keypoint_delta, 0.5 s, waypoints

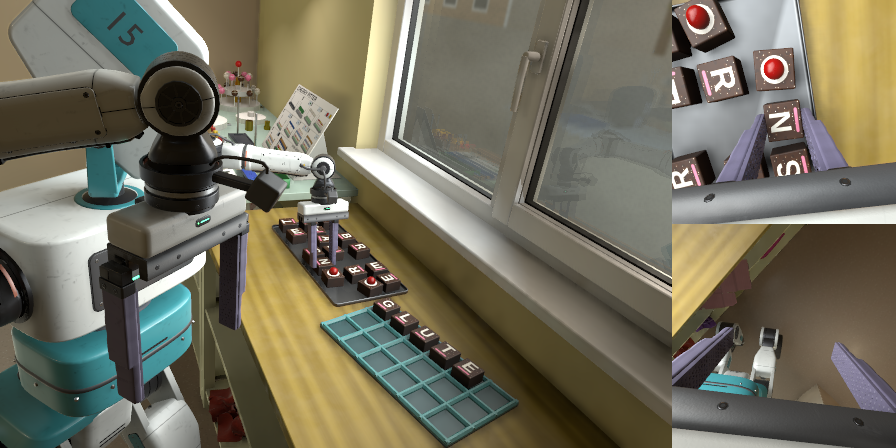R -118 356 435, 0 100 0, -49 0 -87, 128. L 36 693 1249, 9 98 -18, -91 1 -42, 45. Base. Camera 726, 4 42 91, 99 -10 0

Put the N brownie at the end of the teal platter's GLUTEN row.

R500500500 L507454493502501501494501498 B500500500
